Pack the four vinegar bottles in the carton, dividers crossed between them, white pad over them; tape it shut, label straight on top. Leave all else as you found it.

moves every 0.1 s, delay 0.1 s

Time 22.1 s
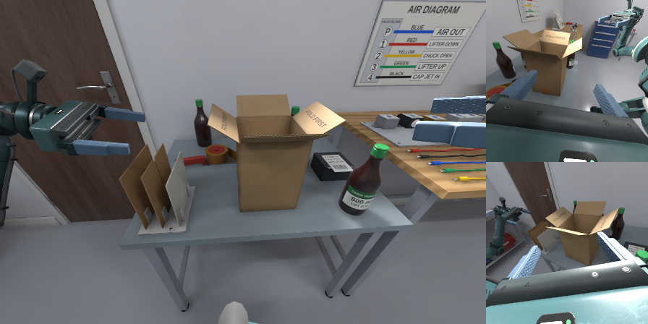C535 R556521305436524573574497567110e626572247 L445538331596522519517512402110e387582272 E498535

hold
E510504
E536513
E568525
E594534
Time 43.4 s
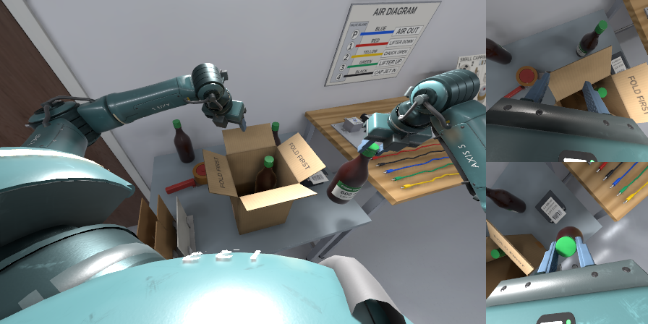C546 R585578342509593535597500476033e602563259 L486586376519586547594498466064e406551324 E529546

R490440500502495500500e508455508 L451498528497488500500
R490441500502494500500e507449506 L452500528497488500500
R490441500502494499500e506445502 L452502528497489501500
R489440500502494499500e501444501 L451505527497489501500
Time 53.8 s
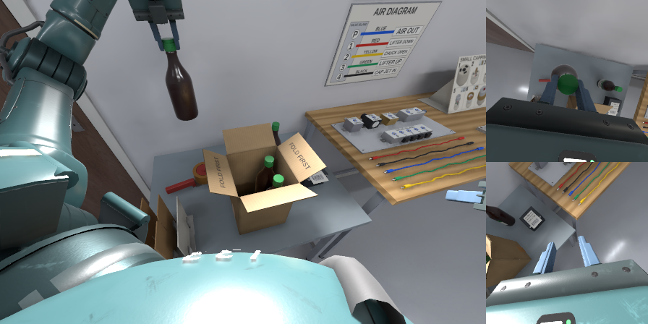C546 R614577296525576560593500462044e626543190 L450534393490593536597500526033e413526329 E529546

R512499494 L538498459500498500500e500487497
R504499498 L539497459e503484498
L539497459501498500500e507482499
L539497459e510481500
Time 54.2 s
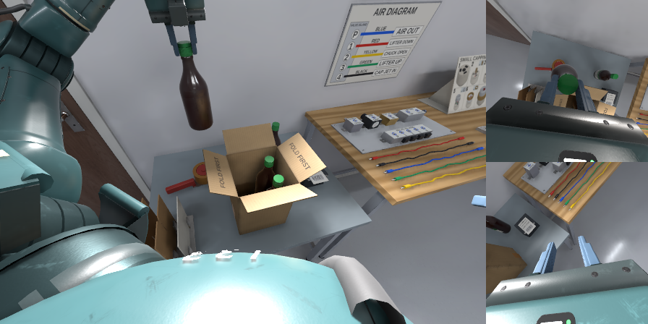C546 R619576293527575561591500460044e626542187 L466534376490593535596500528033e414520328 E529546

L539497459501499500500e514480501
L539497459500498500500e518477501
L539496459e520471498
L540496458501499500500e522466494
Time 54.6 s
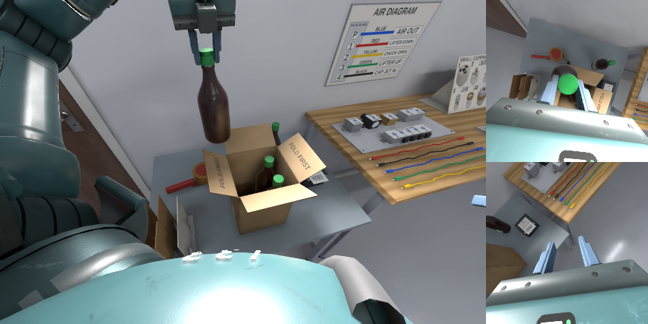C546 R619576294527575561591500460044e626542188 L482534358489593535595500531033e421510328 E529546

L539497458501498500500e525462491
L538500460e527461487
L534511465501499500500e527470490
L529523470501499500500e525485497
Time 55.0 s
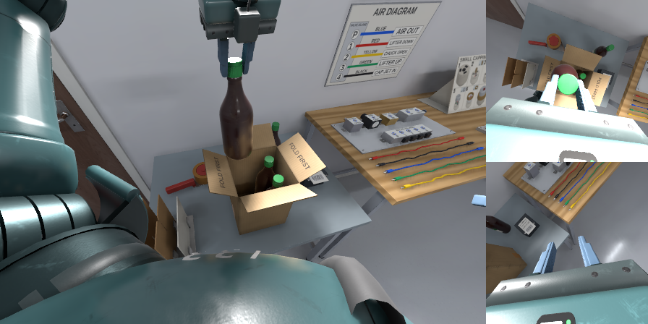C546 R619576294527575561591500460044e626542188 L497535341488593535594500533033e431496324 E529546

L519526481e519496503
R500500500 L509522491e511502504
L503511497
hold
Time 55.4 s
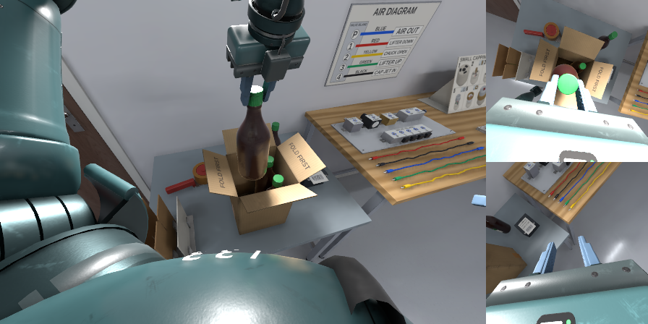C546 R619576294527575561591500460044e626542188 L504546334488593535594500534033e436496325 E529546

hold
L501496499501500500500
L500499499
L500508497
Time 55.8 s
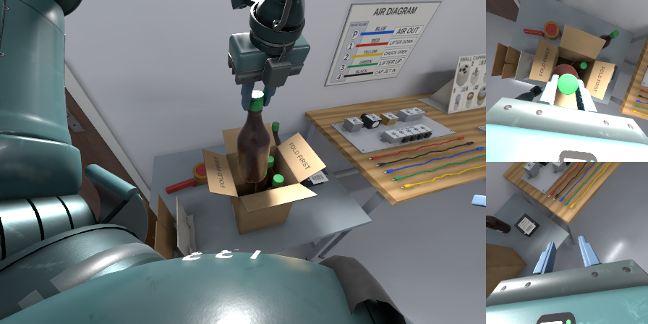C546 R619576294527575561591500460044e626542188 L504547334487593535594500534033e436496325 E529546

L500518495
L499526493
L499532493
L498540492
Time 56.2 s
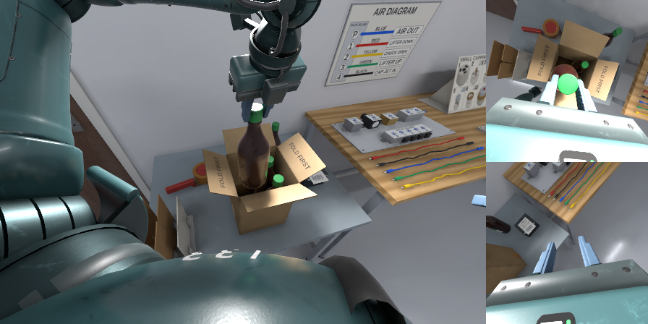C546 R619576294527575561591500460044e626542188 L504556332488593536594499534033e437500328 E529546

L498546493e508515510
L498550495e511517510
L499551497e513518510
L500552498e515522511
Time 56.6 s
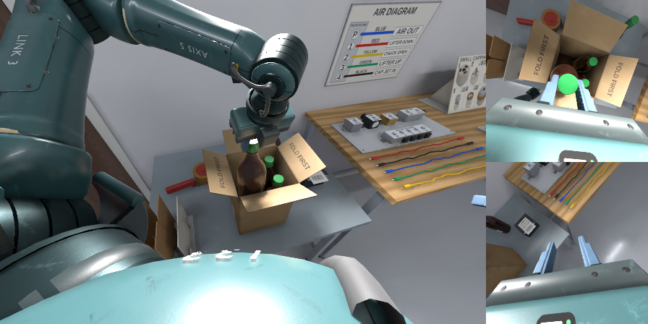C546 R619576294527575561591500460044e626542188 L503578330488593536594499534033e441508332 E529546

L500551499e516525511
L500552499e517527510
L500551499500500501500e518528509
L500544499e517525506
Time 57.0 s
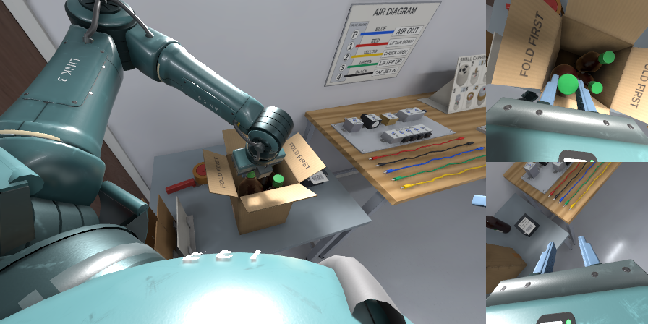C546 R619576294527575561591500460044e626542188 L503602330488593536594499534033e448520337 E529546

L500536500
L500525500e504522504
L500518500500500501511e499521504
L500508499e498514502
